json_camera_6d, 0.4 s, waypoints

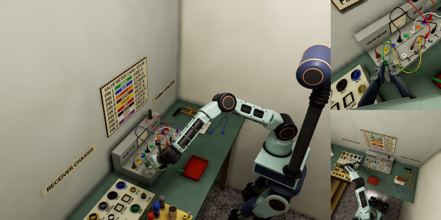R -90 285 1487, -42 30 86, 80 -33 51, 11. Base. Camera 1226, 0 -83 -56
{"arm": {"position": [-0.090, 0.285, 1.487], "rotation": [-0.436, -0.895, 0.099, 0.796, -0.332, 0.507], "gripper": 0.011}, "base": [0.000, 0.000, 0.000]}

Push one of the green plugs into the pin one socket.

{"arm": {"position": [-0.094, 0.306, 1.506], "rotation": [-0.435, -0.898, 0.072, 0.790, -0.342, 0.509], "gripper": 0.000}, "base": [0.000, 0.000, 0.000]}
